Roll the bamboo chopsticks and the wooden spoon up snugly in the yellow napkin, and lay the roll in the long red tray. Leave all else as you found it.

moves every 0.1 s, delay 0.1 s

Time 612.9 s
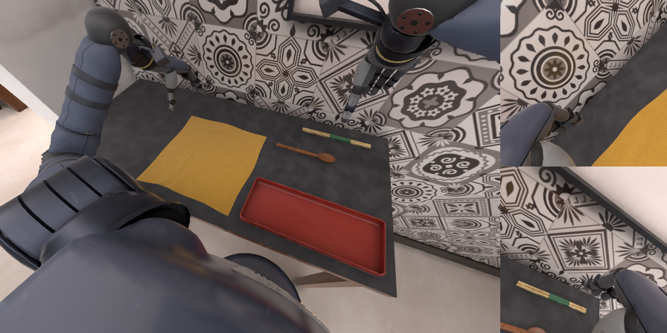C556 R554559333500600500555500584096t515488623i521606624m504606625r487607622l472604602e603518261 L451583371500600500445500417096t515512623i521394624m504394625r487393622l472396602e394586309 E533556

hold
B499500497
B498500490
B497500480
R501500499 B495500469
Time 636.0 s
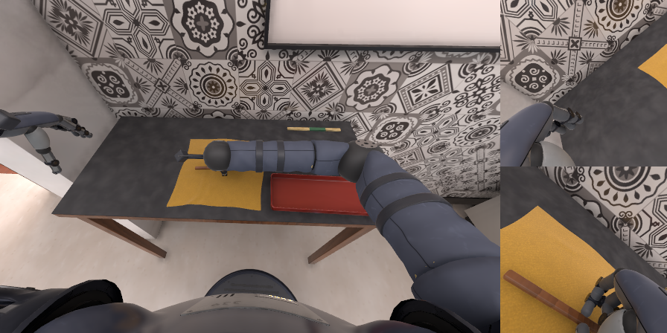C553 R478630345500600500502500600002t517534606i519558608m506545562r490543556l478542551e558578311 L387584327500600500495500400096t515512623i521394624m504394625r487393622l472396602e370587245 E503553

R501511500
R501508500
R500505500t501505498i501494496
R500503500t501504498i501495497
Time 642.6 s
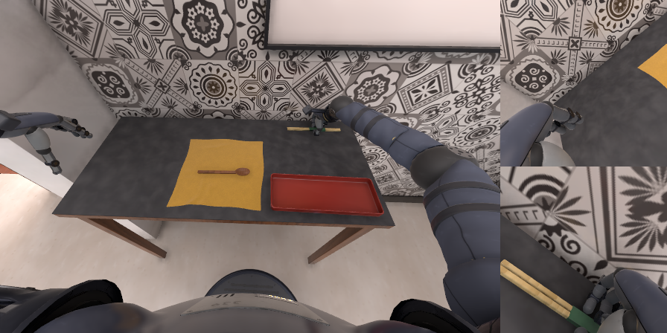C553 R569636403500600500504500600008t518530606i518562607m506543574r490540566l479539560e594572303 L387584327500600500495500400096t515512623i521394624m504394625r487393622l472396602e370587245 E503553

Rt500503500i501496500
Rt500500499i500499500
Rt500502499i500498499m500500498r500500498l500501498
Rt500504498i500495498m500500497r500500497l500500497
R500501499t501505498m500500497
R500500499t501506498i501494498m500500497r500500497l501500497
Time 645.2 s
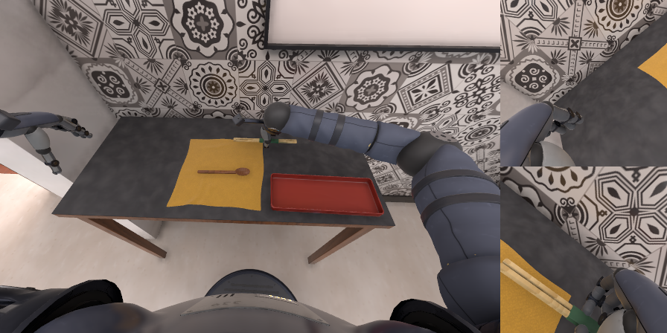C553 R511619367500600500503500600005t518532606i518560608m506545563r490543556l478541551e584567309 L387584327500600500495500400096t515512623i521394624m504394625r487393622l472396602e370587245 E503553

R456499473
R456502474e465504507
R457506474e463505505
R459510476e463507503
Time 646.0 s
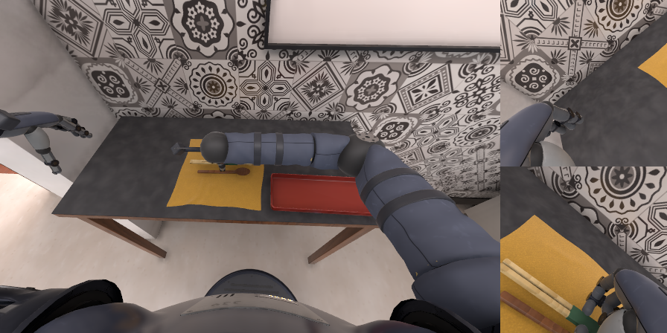C553 R475625346500600500502500600005t518532606i518560608m506545563r490543556l478541551e555574313 L387584327500600500495500400096t515512623i521394624m504394625r487393622l472396602e370587245 E503553

hold
hold
R501503500
R501507500
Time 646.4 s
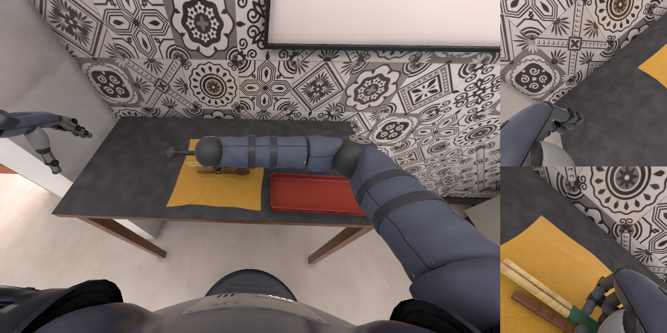C553 R474626345500600500502500600005t518532606i518560608m506545563r490543556l478541551e554574313 L387584327500600500495500400096t515512623i521394624m504394625r487393622l472396602e370587245 E503553

R502511500
R502513500
R501512500
R500510500
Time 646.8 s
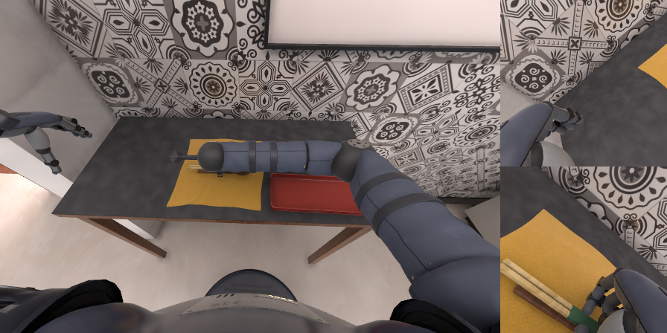C553 R474630345500600500502500600005t518532606i518560608m506545563r490543556l478541551e555576312 L387584327500600500495500400096t515512623i521394624m504394625r487393622l472396602e370587245 E503553

R500507500
R500504500t500504498i501495497
R500502500t500501499i500498499
Rt500499500i500501500
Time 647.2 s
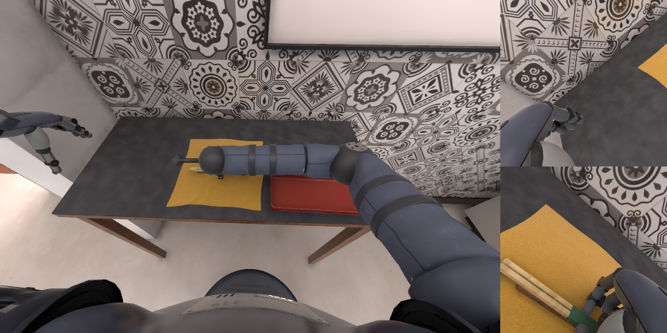C553 R474633345500600500502500600005t518532606i518560608m506545563r490543556l478541551e555578311 L387584327500600500495500400096t515512623i521394624m504394625r487393622l472396602e370587245 E503553

Rt500497500i500502500
Rt500496502i500503500
Rt500495501i500504500
Rt499496500i499506500m500499505r500498504l500499503
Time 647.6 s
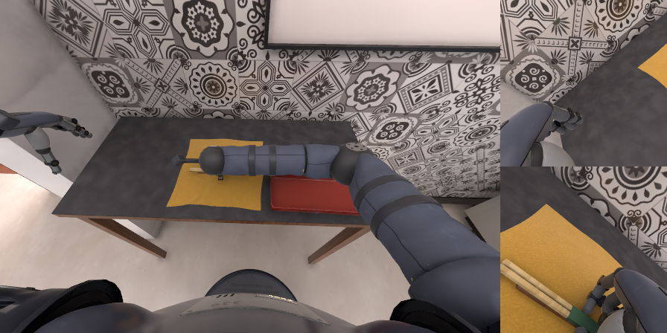C553 R474633345500600500502500600010t518529607i518563608m506545563r490543556l478541551e555578311 L387584327500600500495500400096t515512623i521394624m504394625r487393622l472396602e370587245 E503553

Ri499504500m500498507
Rm500498507r500498507l501498506
Rm500500506l501499503
Rm500500505r500500504
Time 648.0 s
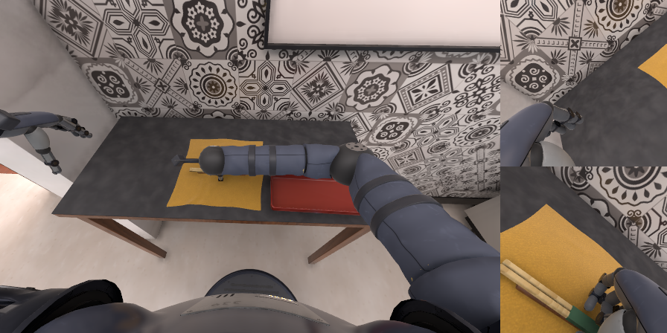C553 R474633345500600500502500600014t517526607i517567608m506543571r490540562l479539556e555578311 L387584327500600500495500400096t515512623i521394624m504394625r487393622l472396602e370587245 E503553

Rr500500502l500500502
Rr500500502
Rr500500502
R500499499l500500502
R500496499
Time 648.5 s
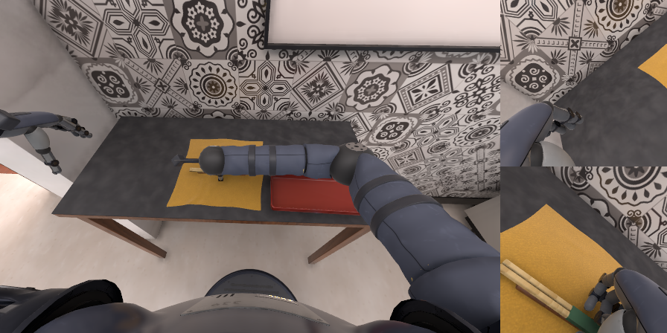C553 R474633345500600500502500600014t517526607i517567608m506543574r490541566l478539558e555578311 L387584327500600500495500400096t515512623i521394624m504394625r487393622l472396602e370587245 E503553

R501493500
R501488500e501491503
R500483500
R500481500
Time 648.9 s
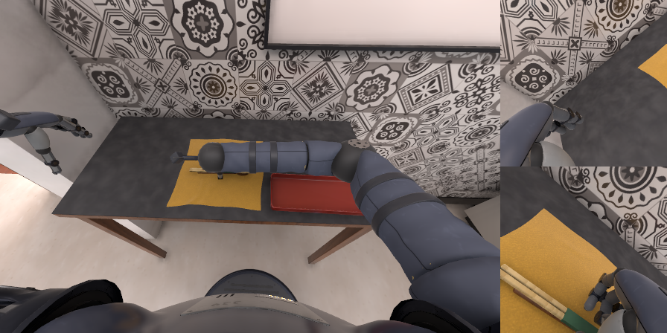C553 R474629345500600500502500600014t517526607i517567608m506543574r490541566l478539559e555576312 L387584327500600500495500400096t515512623i521394624m504394625r487393622l472396602e370587245 E503553

R500482500
R500486500
R500491500
R500496500
